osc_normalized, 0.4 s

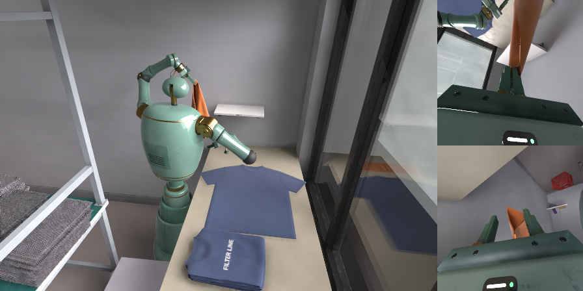R 349 -100 946, 14 84 -53, -99 17 0, 54. L 358 41 1413, 38 -55 -74, 81 58 -2, 3. Base. Camera -1192 -948 1877, 79 40 -47, 46 -89 1

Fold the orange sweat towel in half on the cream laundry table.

[0.001, -0.002, -0.016, 0.009, -0.004, 0.003, 0.02, 0.001, -0.003, 0.033, 0.014, -0.010, 0.003, 0.99, 0.000, 0.000, 0.000]
